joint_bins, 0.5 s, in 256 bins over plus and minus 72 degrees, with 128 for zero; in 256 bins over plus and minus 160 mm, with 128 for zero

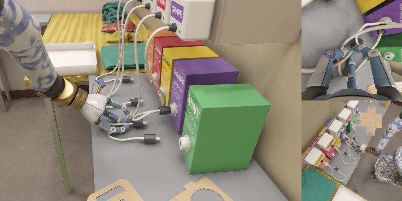R joints 0 60 43 119 37 -63 17, 571 252 19, 80 10 -59, 41 -81 41, 9, tips 0 -11 147, 13 6 147, -11 6 147. Torso joints 517. Camera 603 -339 474, 6 85 -53, 100 -5 4

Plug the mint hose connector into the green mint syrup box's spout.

128 127 129 131 128 126 129 0 128 132 126 124 126 126 133 125 126 128
